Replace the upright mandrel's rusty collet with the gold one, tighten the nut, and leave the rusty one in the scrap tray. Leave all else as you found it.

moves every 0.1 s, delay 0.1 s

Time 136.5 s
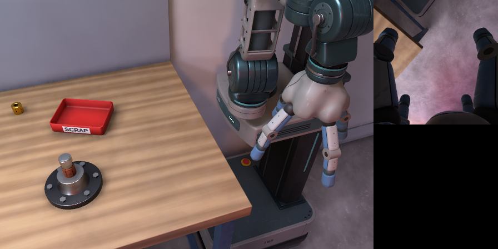C543 R551624366500600500514500401158t500412658i589500658m500589658r411500658e542566438

R450506508500546500500t500511499i490500499m500490499r510500499
R446506508500546500500t500511500i489500500m500489500r511500500
R445505508500545500500t500511500i489500500m500489500r511500500
R445506508500545500500t500512500i488500500m500489500r511500500
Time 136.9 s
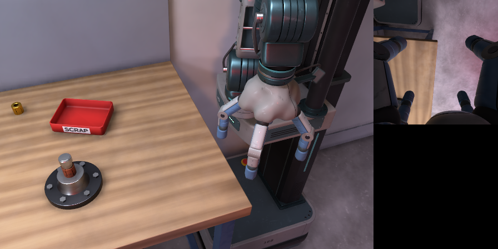C543 R530626369500600500448500414128t500427658i575500658m500575658r425500658e538566441

R445507508500546500500t500511500i489500500m500489500r511500500
R445507508500546501500t500511500i489500500m500489500r511500500
R445506507500546501500t500512500i489500500m500489500r511500500
R446506507500545501500t500512500i489500500m500489500r511500500
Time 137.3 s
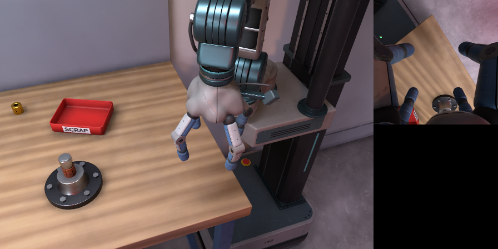C543 R506629372500600500406501466101t500442658i561500658m500561658r439500658e533567438

R445507507500545501500t500512500i488500500m500488500r512500500
R445507508500546501500t500512500i488500500m500488500r512500500
R445507508500546501500t500512500i488500500m500488500r512500500
R446508508499545501500t500512500i487500500m500487500r513500500
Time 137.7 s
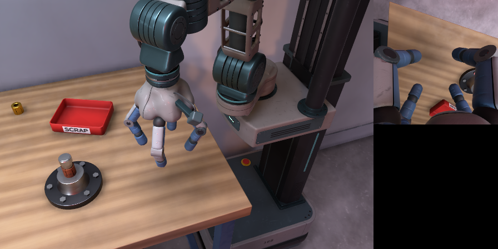C543 R483632375500600501405500533071t500458658i547500658m500548658r452500658e524568432

R446508507499545501500t500506500i487500500m500487500r513500500
R446509507500545500500t500504500i494500500m500494500r506500500
R445510507500546500500i498500499m500498499r502500499
R445511508500546501500t500506498i492500497m500492497r508500497
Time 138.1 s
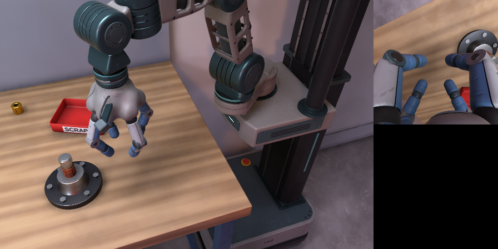C543 R460636378501600501446500584050t500467658i535500658m500535658r465500658e510573426

R447511508500546501500t500501500i497500500m500497500r503500500
R453511506500545501500t500499500
R459510505500545501500
R469508504499546501500
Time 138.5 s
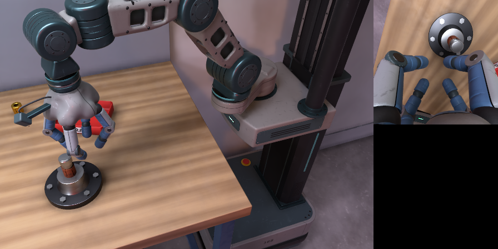C543 R438640381501600501511499599045t500468657i532500657m500532657r468500657e494582421

R478506502499543502500
R489504500500527501500
hold
hold
